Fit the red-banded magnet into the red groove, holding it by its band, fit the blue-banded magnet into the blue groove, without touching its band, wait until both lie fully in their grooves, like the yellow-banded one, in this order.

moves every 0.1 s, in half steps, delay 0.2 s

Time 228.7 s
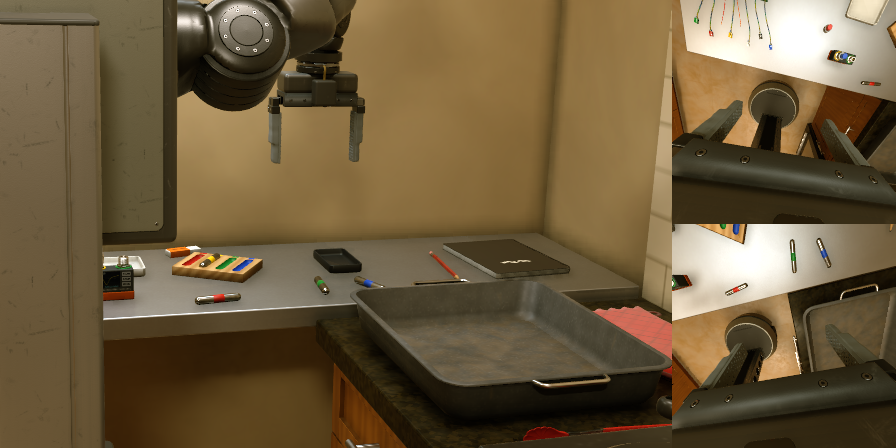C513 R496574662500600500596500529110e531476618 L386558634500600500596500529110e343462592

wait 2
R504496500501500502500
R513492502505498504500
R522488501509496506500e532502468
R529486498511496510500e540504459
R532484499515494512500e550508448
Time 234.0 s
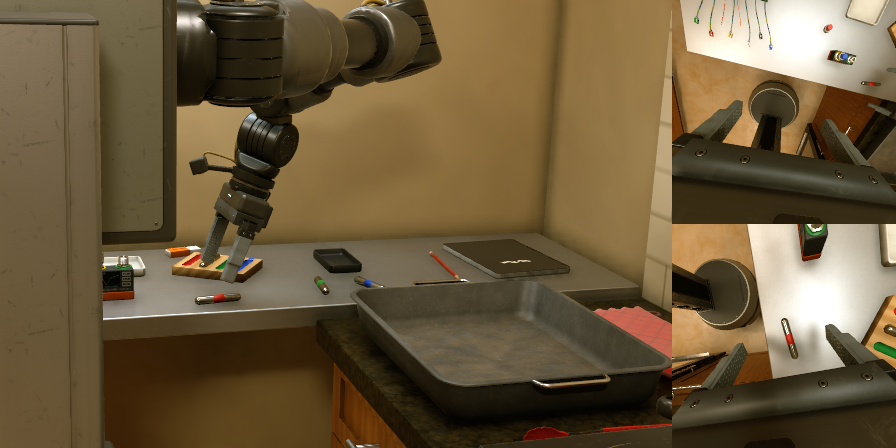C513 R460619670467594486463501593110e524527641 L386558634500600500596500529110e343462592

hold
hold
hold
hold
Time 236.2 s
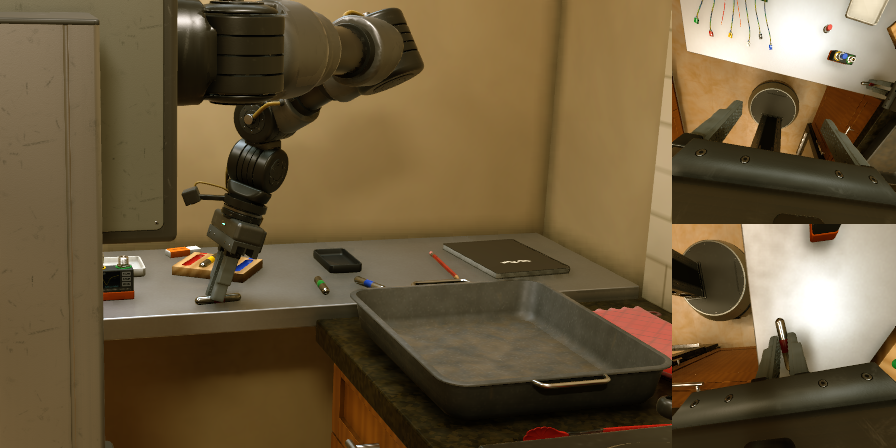C513 R458631670471595487458500591012e518531645 L386558634500600500596500529110e343462592

R500480500
R498460501500502500500
R495444508500510500500
R495442515499520498500e508464497
R491458524500530500500
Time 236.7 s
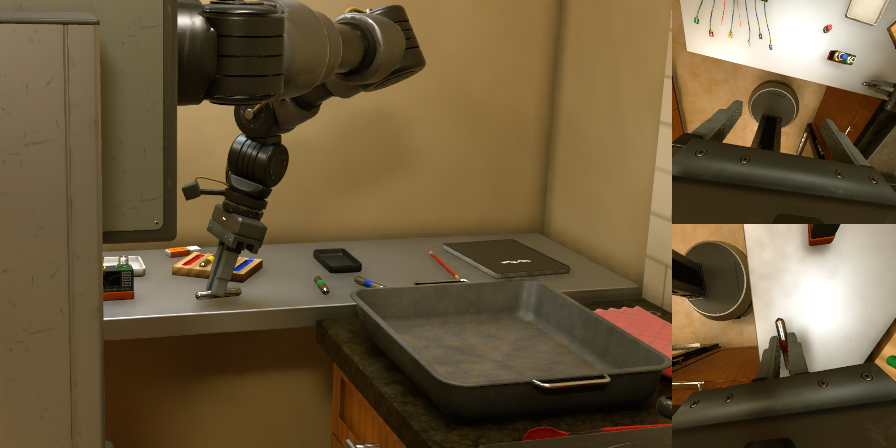C513 R458627670471595487458500591012e519529644 L386558635500600500596500529110e343462592

R490482530500538500500
R488496533500542500500
R488500533500544500500
R488500533500542500500
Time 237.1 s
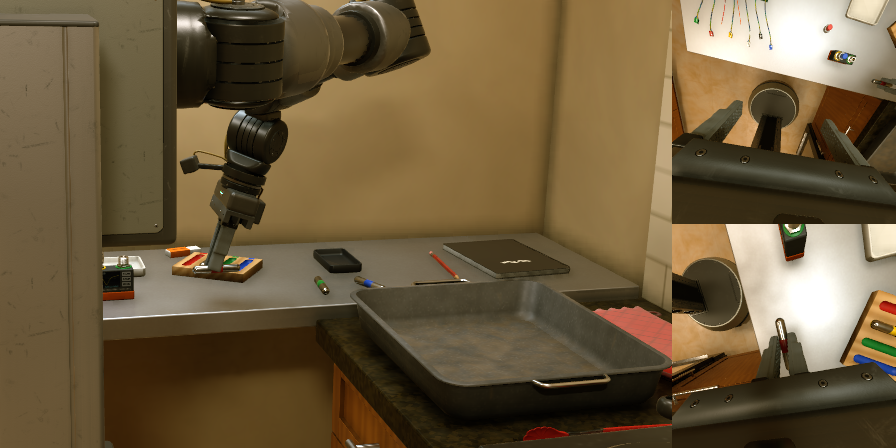C513 R457619674470595492475500597012e520525644 L386558634500600500596500529110e343462592

R490500532500542500500
R490498532500542500500
R490498532500544500500
R490498532502542499500
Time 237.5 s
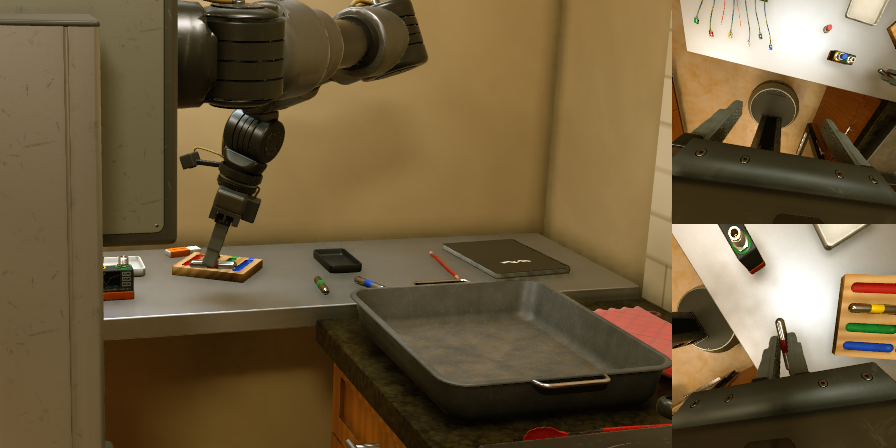C513 R455620681469595501504500600012e519527644 L386558634500600500596500529110e343462592

R490500532502542499500
R490500532500542500500e484504508
R491500531500544500500e482502509
R491498534501542502500e482500509
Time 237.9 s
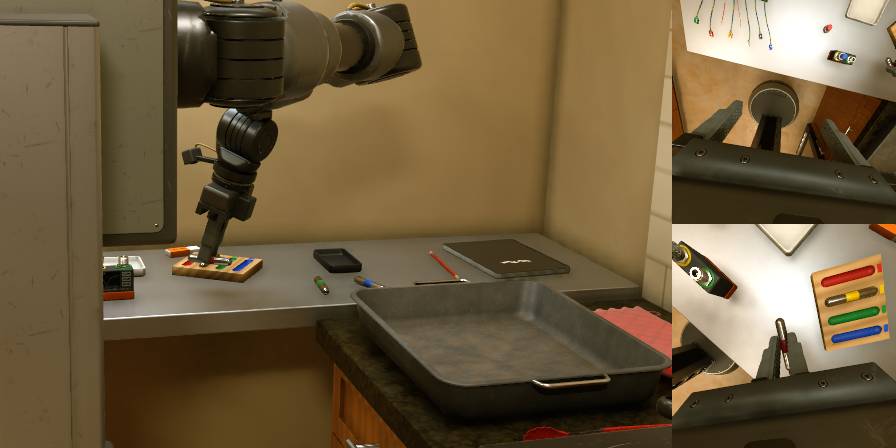C513 R453619687471595510532500595012e517529645 L386558634500600500596500529110e343462592

R491498531500542500500
R491498531500542500500
R491498531502542499500
R491500531502542499500
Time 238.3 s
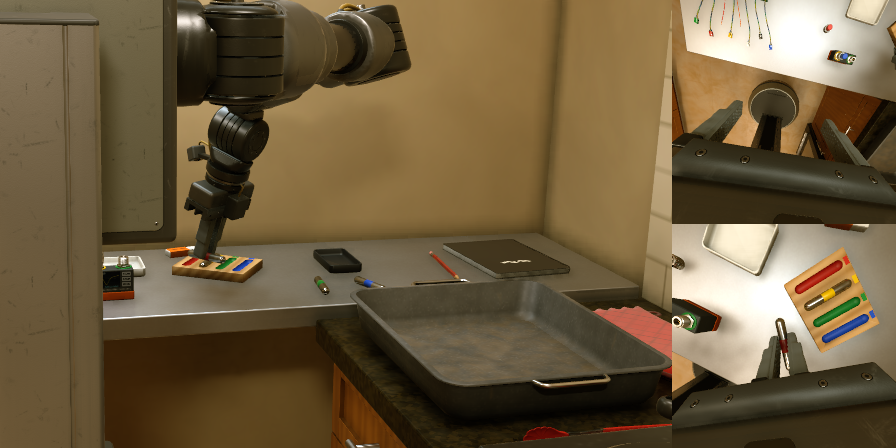C513 R451620694475595518558501581012e514529647 L386558634500600500596500529110e343462592

R491498531500542500500
R491500531500544500500
R493500530500542500500
R491498531500542500500
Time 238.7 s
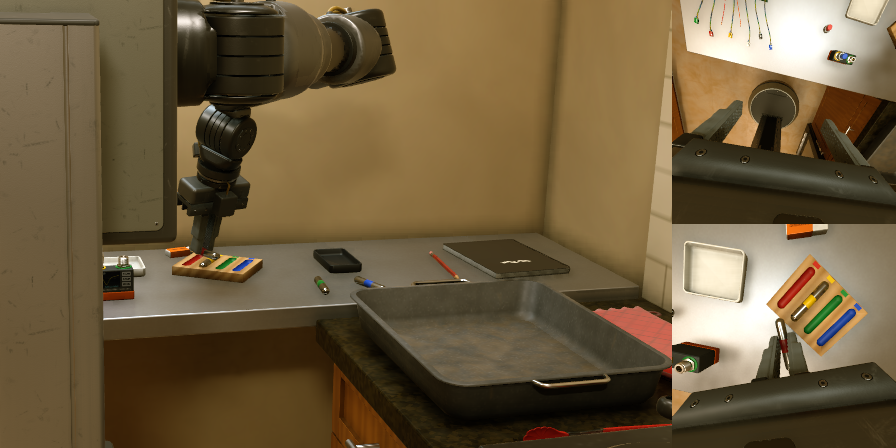C513 R450619700481595524579500562012e509531649 L386558634500600500596500529110e343462592

R493498530500542500500
R491498531502544499500
R493500530502542499500e455502511
R493498530502542499500e451500512
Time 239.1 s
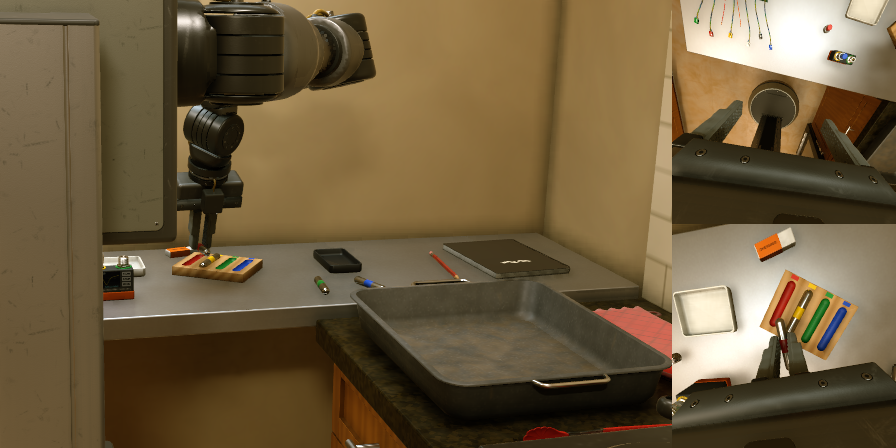C513 R448619706488595528593501536012e502532651 L386558634500600500596500529110e343462592

R493498530500542500500e450502510
R492498529500542500500e443502510
R492498529500542500500e443506507
R494498528500540500500e442508505
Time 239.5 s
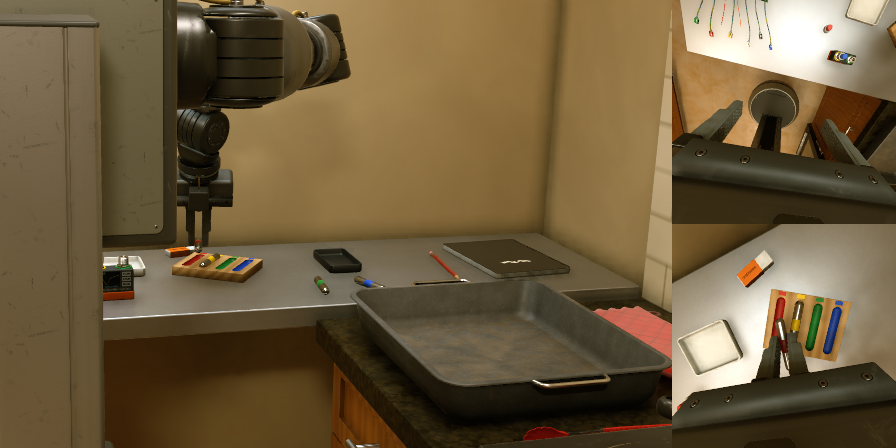C513 R447619712497595531600500508012e492533653 L386558634500600500596500529110e343462591

R494502525500538500500e441510504
R496508519502528499500e452510502
R496516512502518499500
R500514504502508499500
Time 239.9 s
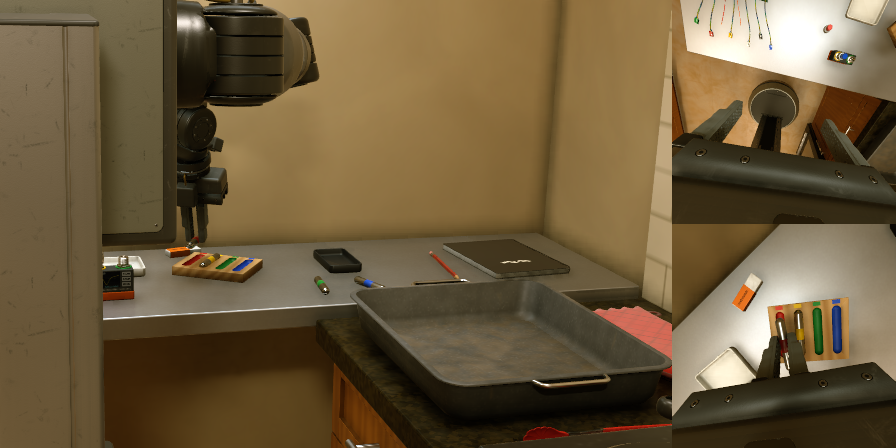C513 R446619718505595530598500481012e481534655 L386557634500600500596500529110e343462592

R498504501500504500500
R502500499
hold
hold
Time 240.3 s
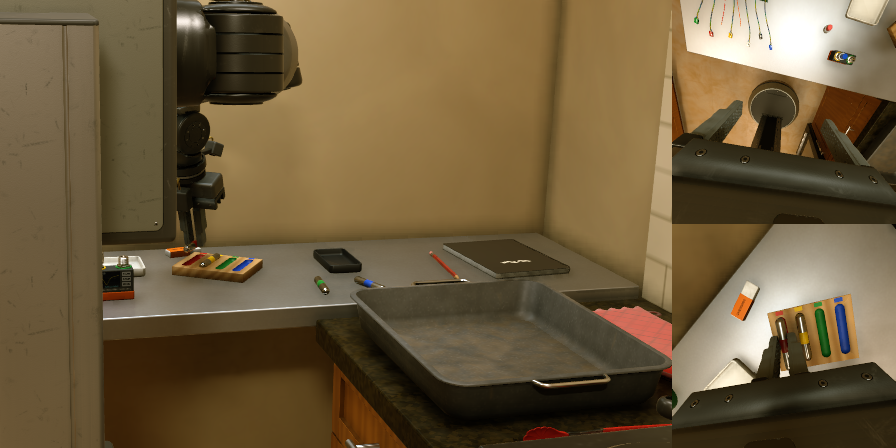C513 R446622720509595530596500473012e476536655 L386558634500600500596500529110e343462592

R497508499
R497518499
R499526498
R500524500
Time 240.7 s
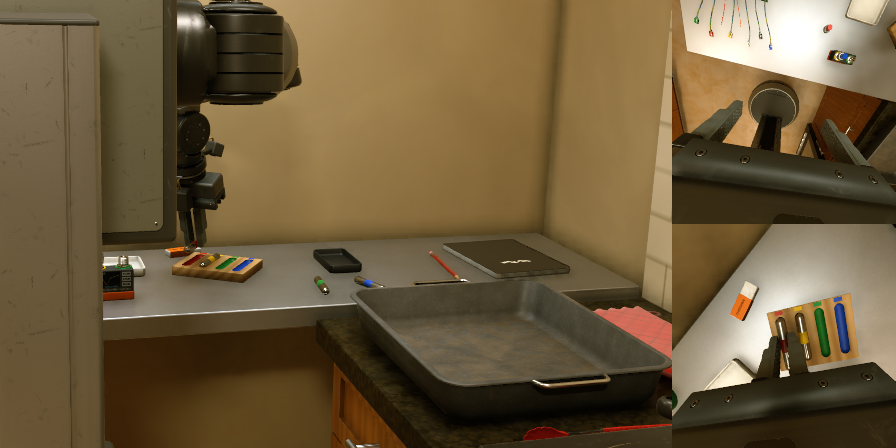C513 R446622719509595530596500472012e476536655 L386558634500600500596500529110e343462592

R500520500
R499514498
hold
hold
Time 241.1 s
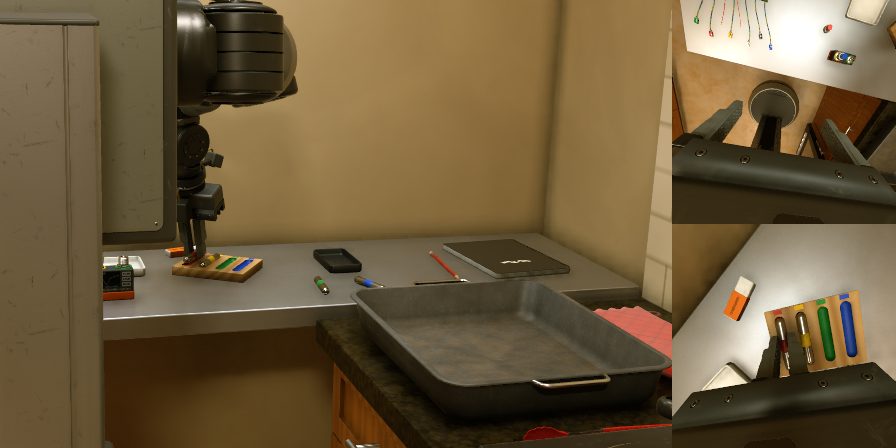C513 R445627719509595530596500472012e475540654 L386558634500600500596500529110e343462592

hold
R500500500500500500510
R500500500500500500508
hold
hold
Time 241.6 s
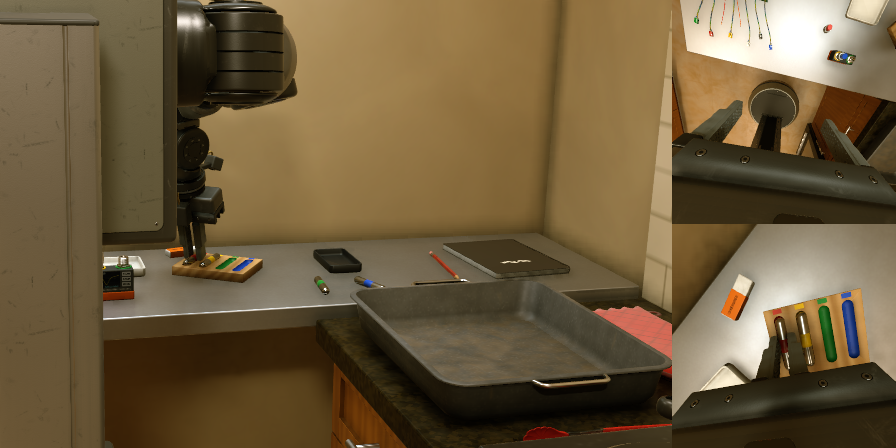C513 R445628719509595530596500472012e475540654 L386558634500600500596500529110e343462592

hold
hold
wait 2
R500484500
R502466499500498500500
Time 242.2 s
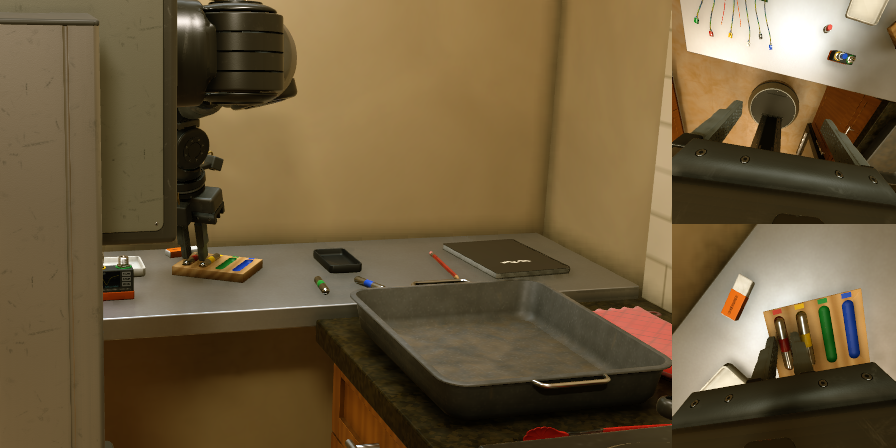C513 R445628719509595530596500472020e475540654 L386558634500600500596500529110e343462592

R519452493500492500500
R543454483498486501510
R574470475496476500500
R593488468494470501500e620478482
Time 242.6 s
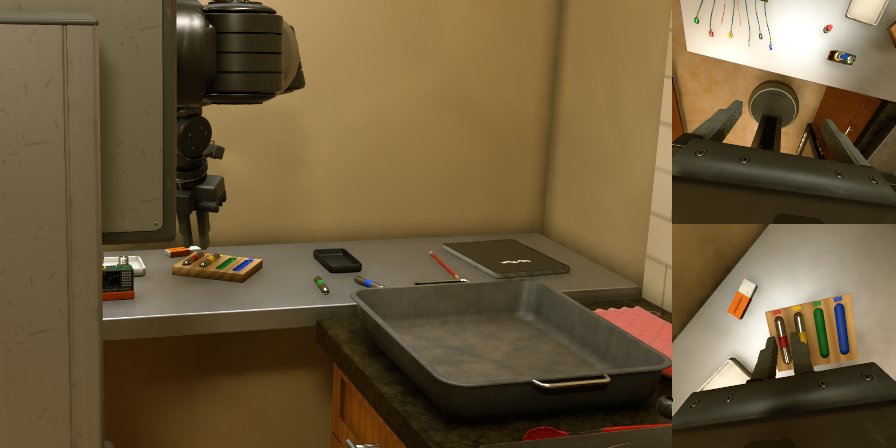C513 R447622718508595530597500476020e478537655 L386558634500600500596500529110e343462592

R606502462493466500500e623486475
R608502461494464501500e624482465
R605504461494464501500
R606500462496464500500
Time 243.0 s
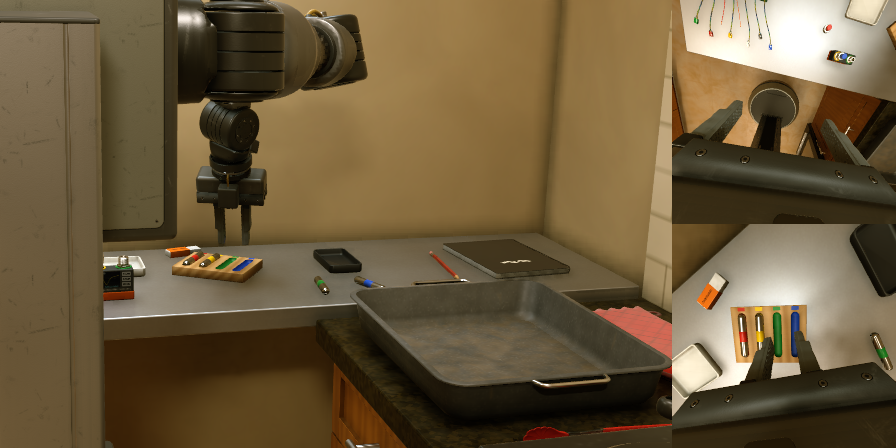C513 R465619712502596528600500495030e500532652 L386558634500600500596500529110e343461592

R604506459494464499500
R605504461494464499500
R606502462494464499500
R608502461494466499500
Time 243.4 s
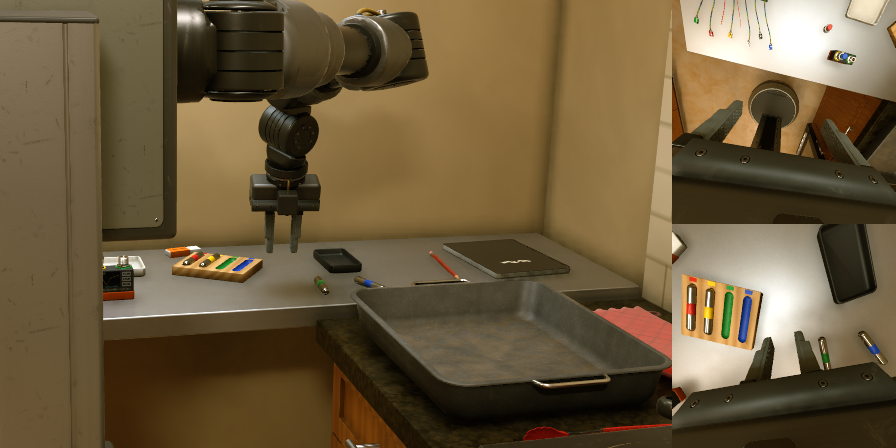C513 R485620704495597524598500520030e521531643 L386558634500600500596500529110e343461592

R605502461493466497500
R603502462493466497500
R600502464496466498500
R590502467496470498500
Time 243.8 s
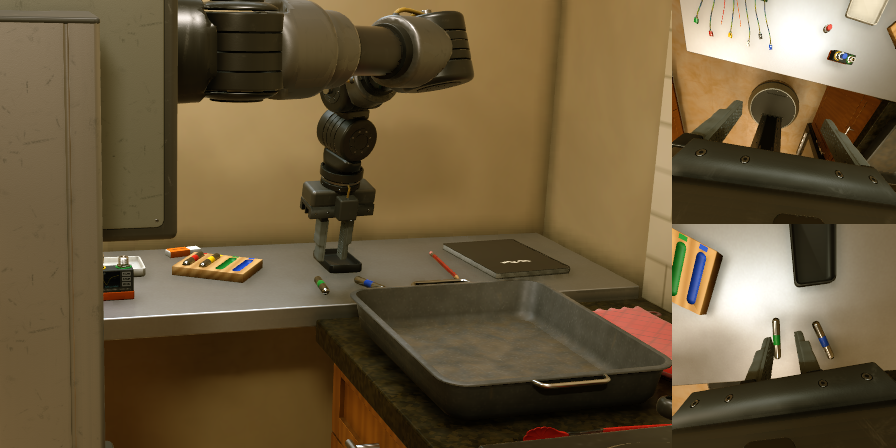C513 R506620696491598519591500542030e535530633 L386558634500600500596500529110e343461592

R573502473496476498500
R552500482496482498500
R529500489499490498500
hold
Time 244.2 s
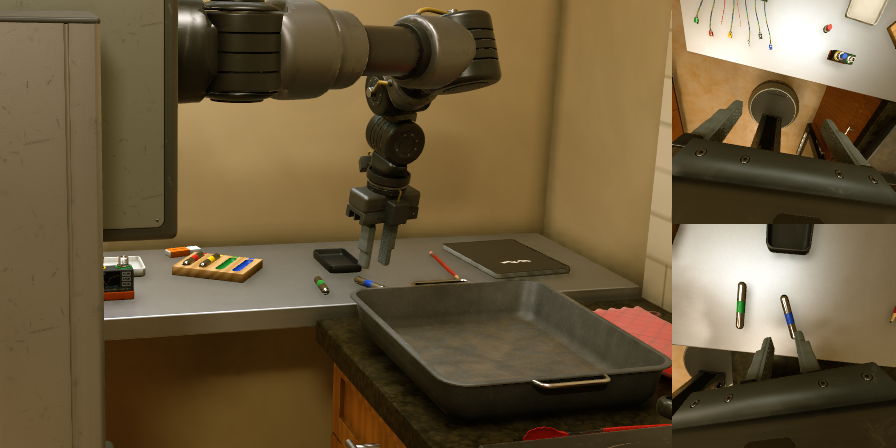C513 R522621690489598514581500559030e543529626 L386558634500600500596500529110e343461592

hold
hold
R501510502
R501520506
R499530510500498500500
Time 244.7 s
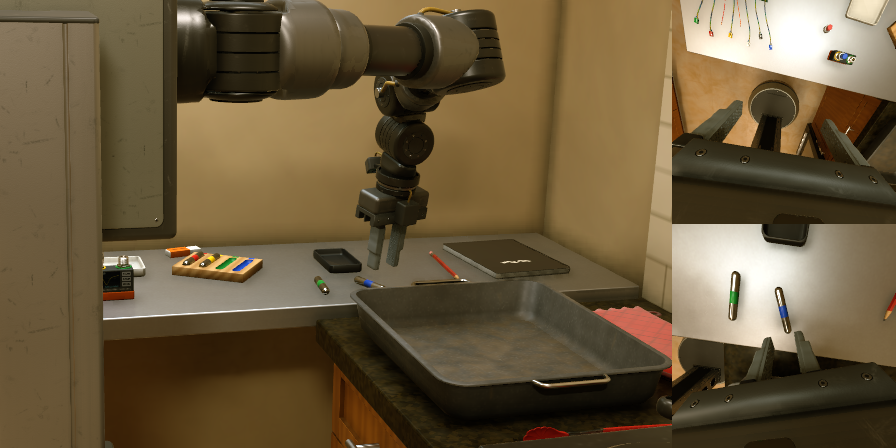C513 R525621689489598514579500561030e544529624 L386558634500600500596500529110e343461592

R497534514e482510521
R499536510
R498528508
R498522501
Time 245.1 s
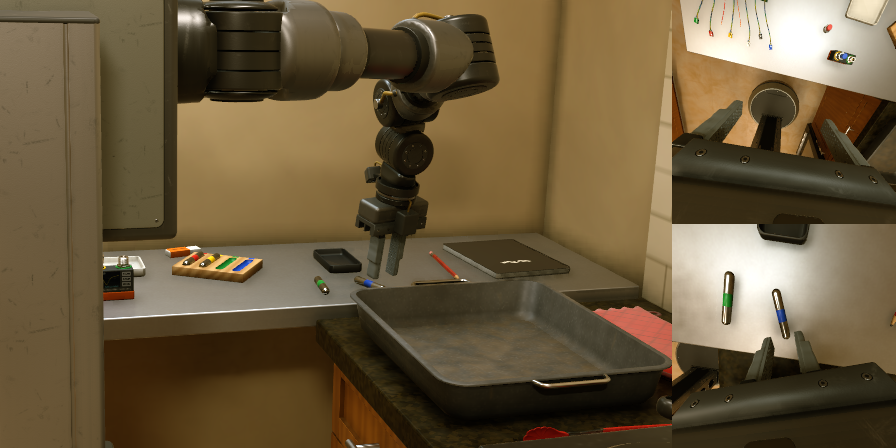C513 R525626691489599513579500562030e542531627 L386558634500600500596500529110e343461592

R498516501
R498508501
hold
hold
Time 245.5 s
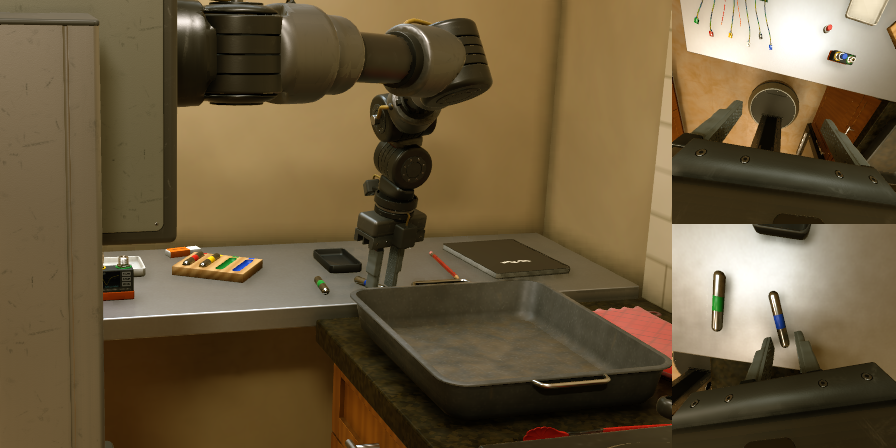C513 R525631692489598514579500562030e540533629 L386557634500600500596500529110e343462592

hold
hold
R502500499500500500470
hold
R500500500
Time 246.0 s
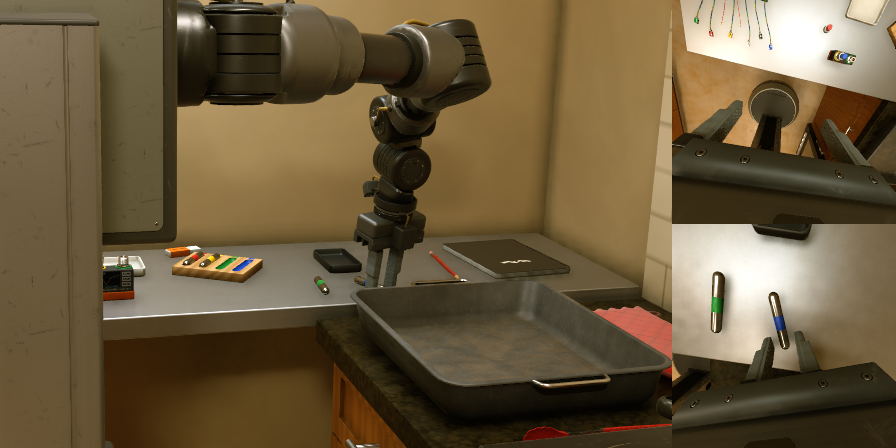C513 R524631692489598514579500562030e540533629 L386558634500600500596500529110e343462592

hold
hold
hold
R500488500
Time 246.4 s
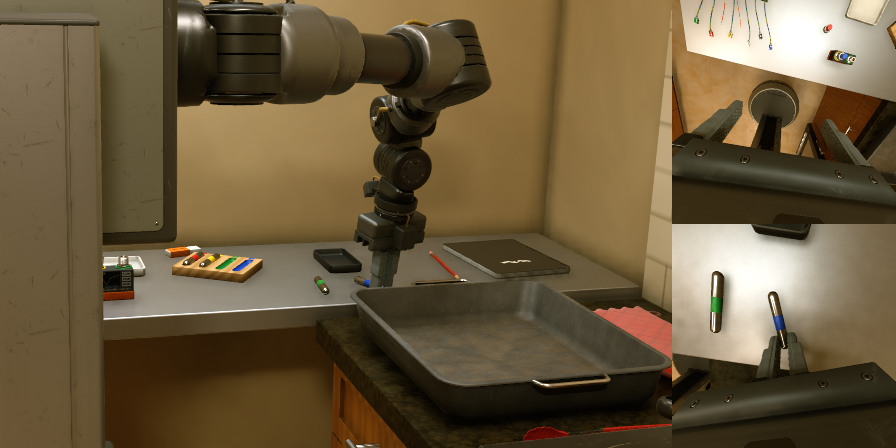C513 R524631692489598514579500562012e540533629 L386558634500600500596500529110e343462592

R500470500
R489452502500504500500
R471440506500512500500
R445448510500524500500
R425468516500534500500
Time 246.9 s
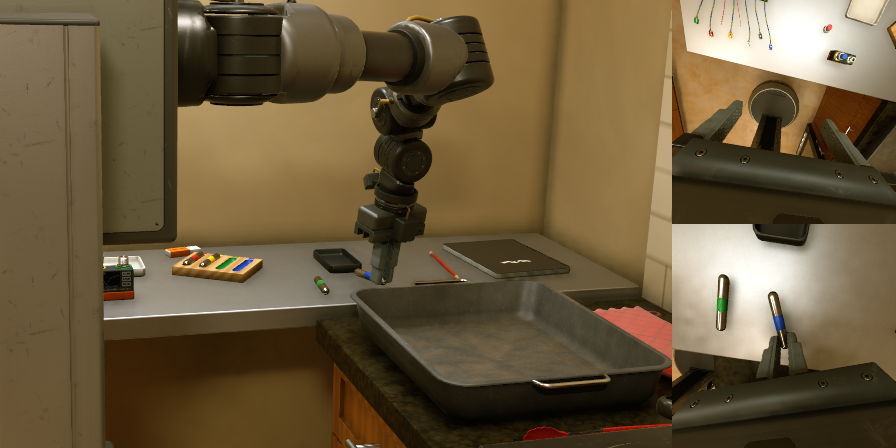C513 R524627692489598514579500561012e541531628 L386558635500600500596500529110e343462592

R410488518500540500500
R407498520500540500500e453498538
R407500520500542500500
R406498519500542500500
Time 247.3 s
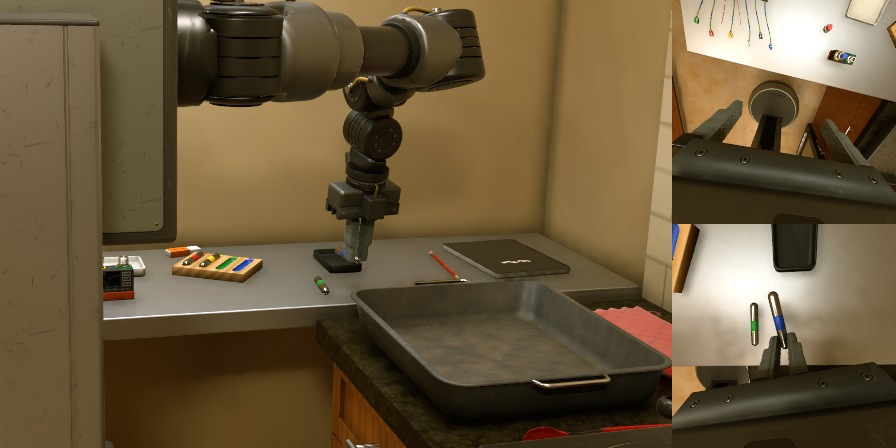C513 R511620695493598516590500544012e537529631 L386558634500600500596500529110e343462592

R407498518500542500500
R406498519501540502500
R408500519500540500500
R408500519500540500500
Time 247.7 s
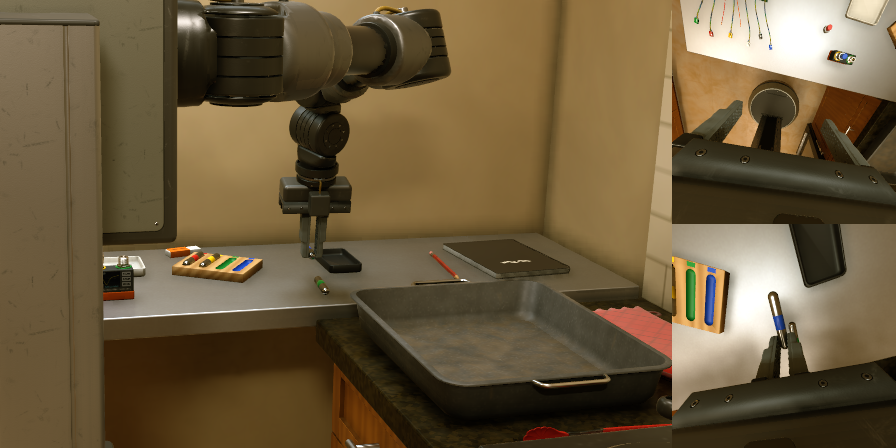C513 R493620699497598517599500517012e526530640 L386558634500600500596500529110e343462592

R410498518500540500500
R415498515500538500500
R432504512500532500500
R451514509500522500500e446506515
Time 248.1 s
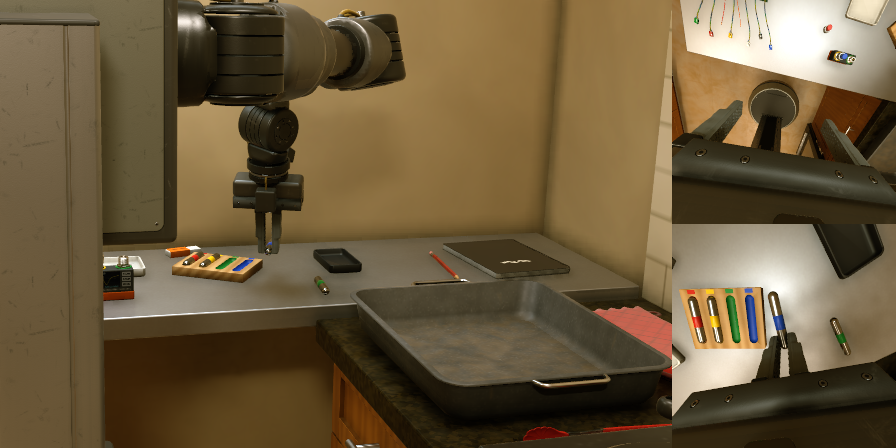C513 R476620703502599517599500490012e511532648 L386558634500600500596500529110e343462592

R474516504502512499500
R488508503
R498502501501502502500
hold
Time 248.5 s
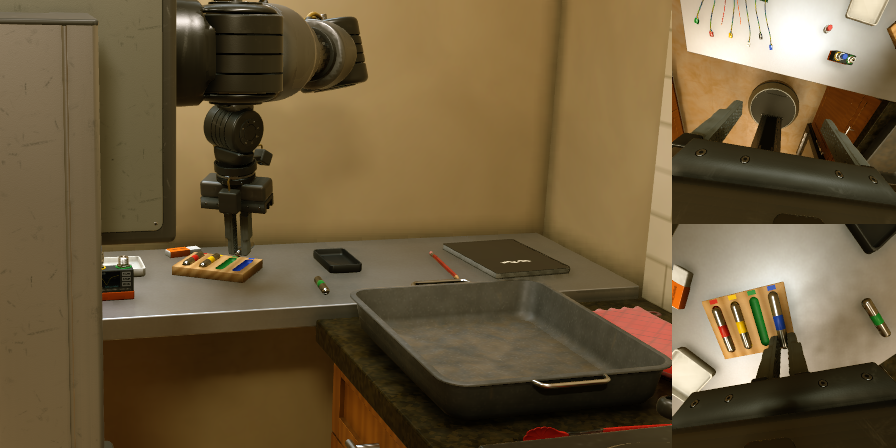C513 R465622705505599516596500474012e500533652 L386558634500600500596500529110e343462592

hold
R499504498503500498500
R499512498508500497500
R499522498508500497500
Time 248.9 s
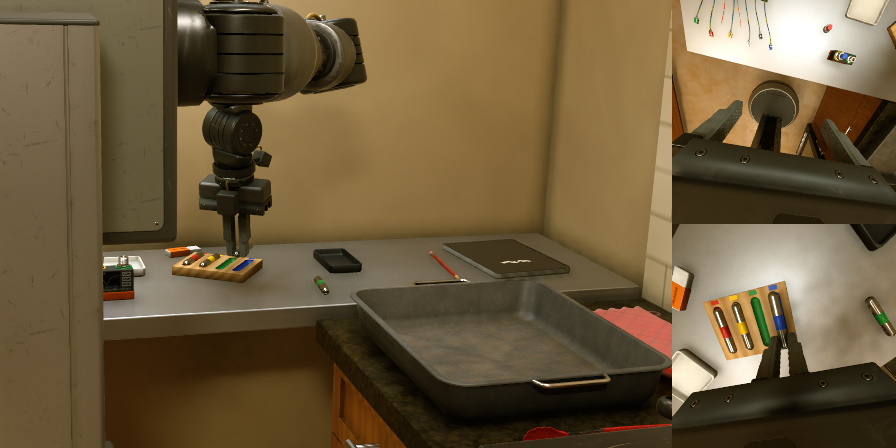C513 R465622706504598517596500473012e500534652 L386558634500600500596500529110e343462592

R501526497506500499500
R499522498
R500514500
R500506500
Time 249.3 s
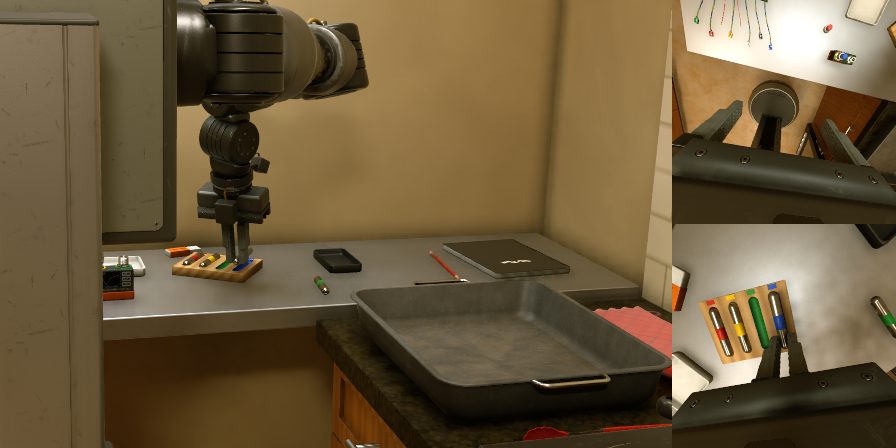C513 R465626705506598521596500472012e500536651 L386558634500600500596500529110e343462592

hold
hold
hold
R500500500500500500510
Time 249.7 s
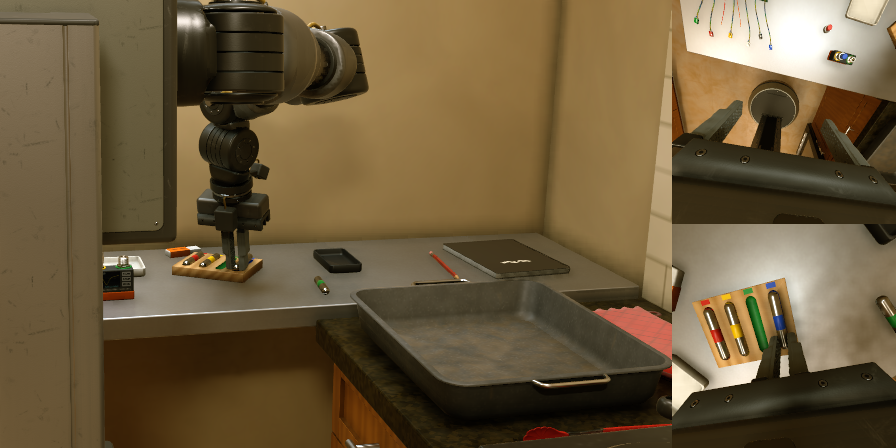C513 R465628705506597521596500473012e500537651 L386558634500600500596500529110e343462592

R500500500500500500508
hold
hold
R500492500
R500480500
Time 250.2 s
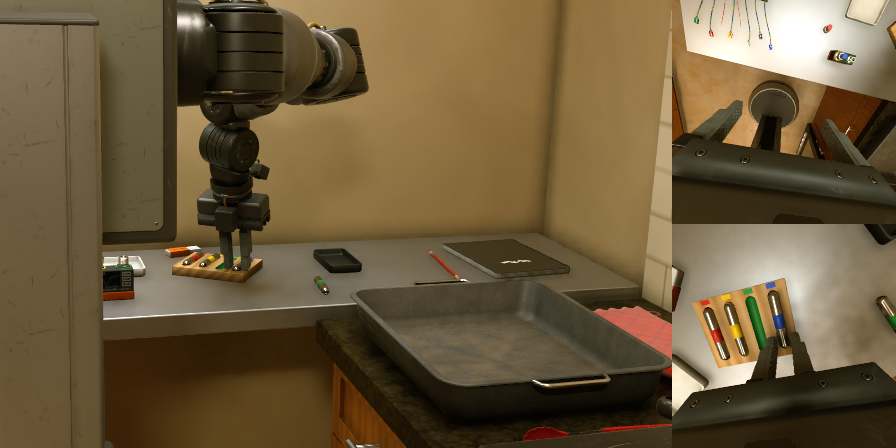C513 R465628705506598521596500473020e500537651 L386558634500600500596500529110e343462592

R499460498500500500540
R499442494500500500540
R496426490500500500540
R496418486500500500540
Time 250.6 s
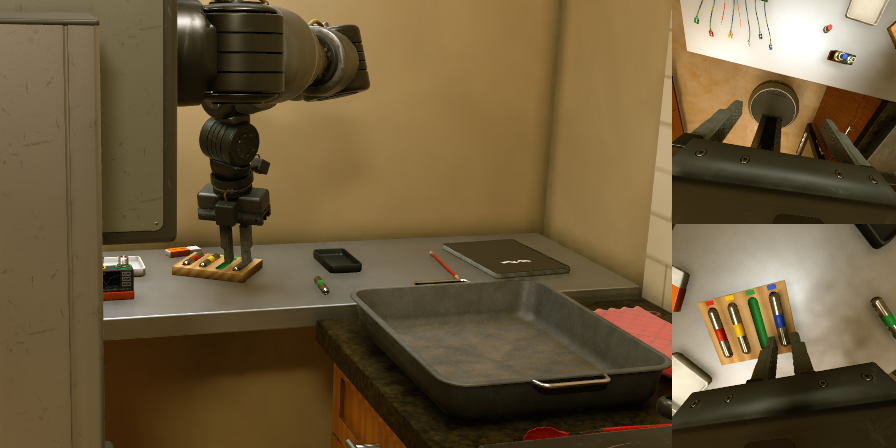C513 R465625705506598521596500473020e501536651 L386558634500600500596500529110e343462592

R495422484500500500540e513452499
R496436486500500500540e506454499 Le500500500
R498458489499500498540e502462499
R500478496499500498540
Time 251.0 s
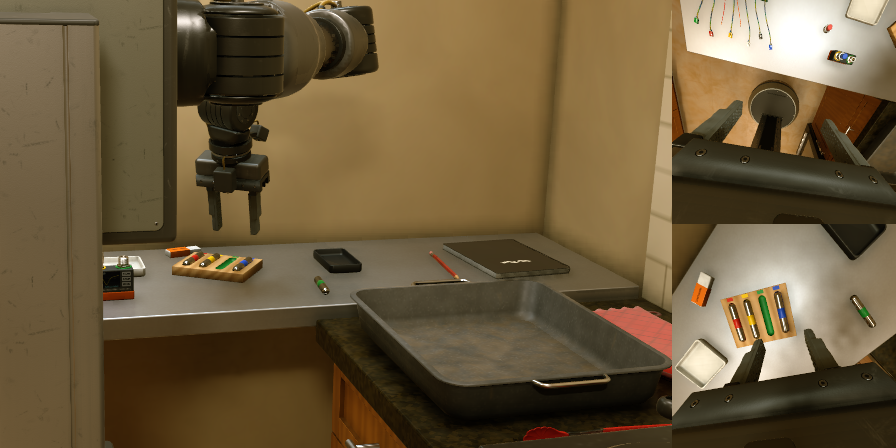C513 R464610703506597522596501473060e504527650 L386558634500600500596500529110e343462592

R499496498500500500535
R500500500500500500500
hold
hold
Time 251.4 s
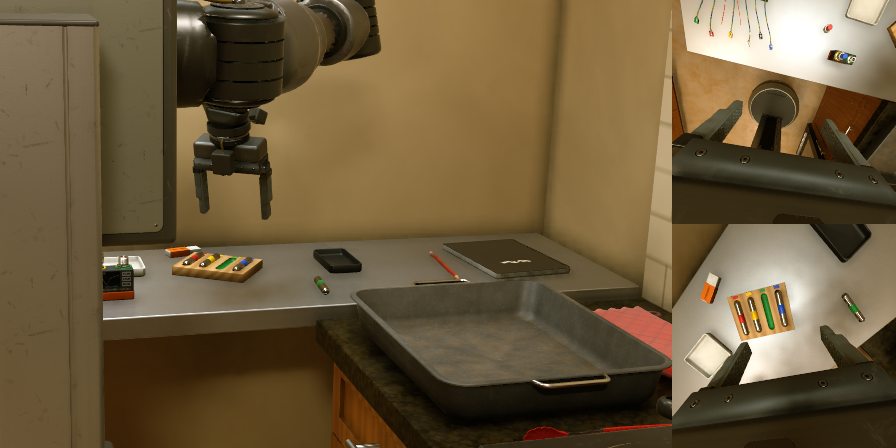C513 R464604702506597522596500473104e505522650 L386558634500600500596500529110e343462592

hold
hold
hold
hold
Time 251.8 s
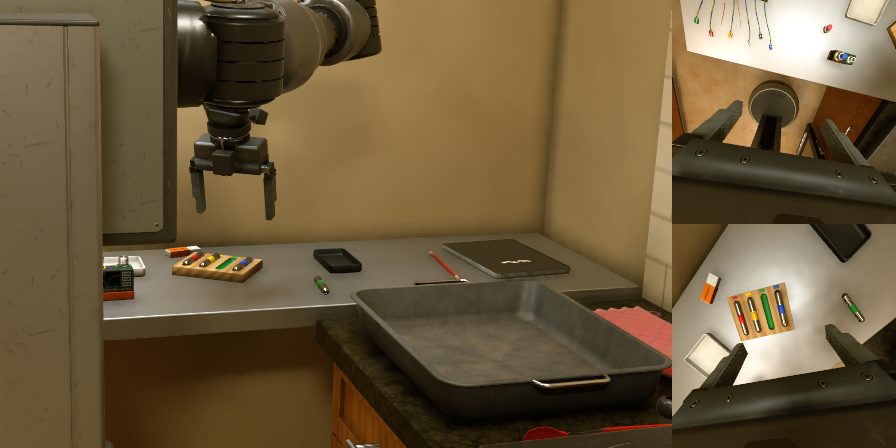C513 R464604702506597522596500473110e505522650 L386558634500600500596500529110e343462592

hold
hold
hold
hold
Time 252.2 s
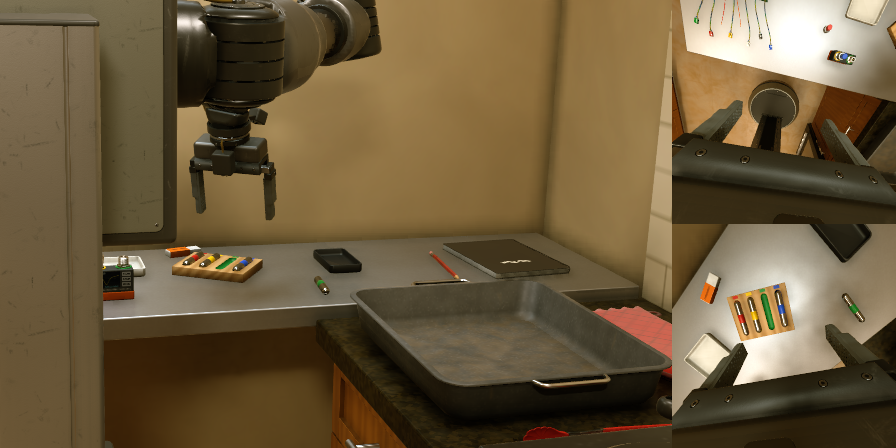C513 R464604702506597522596500473110e505523650 L386558634500600500596500529110e343462592

hold
hold
hold
hold
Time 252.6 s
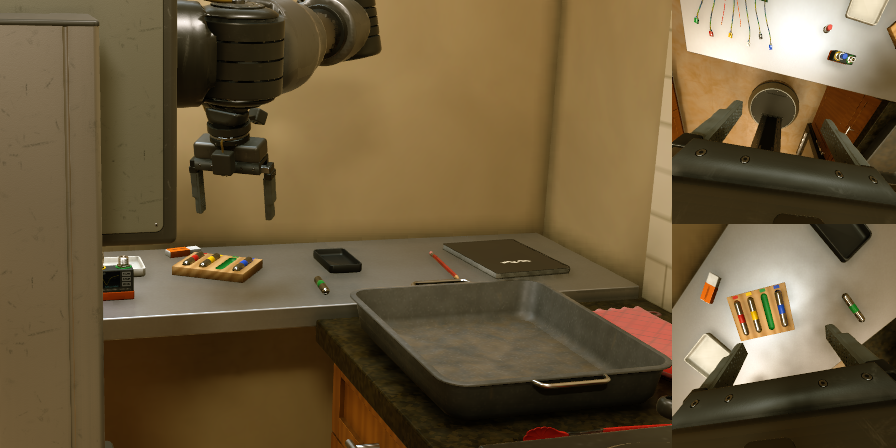C513 R464604702506597522596500473110e505523650 L386558634500600500596500529110e343462592

hold
hold
hold
hold
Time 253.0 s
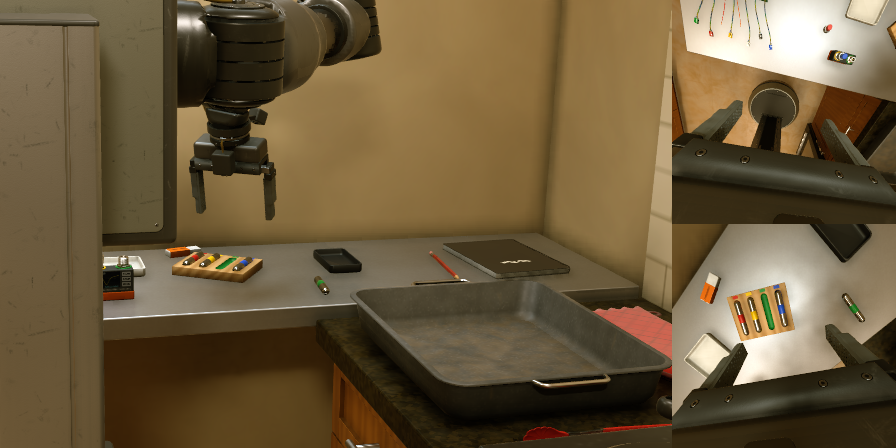C513 R464604702506597522596500473110e505523650 L386558634500600500596500529110e343462592

done
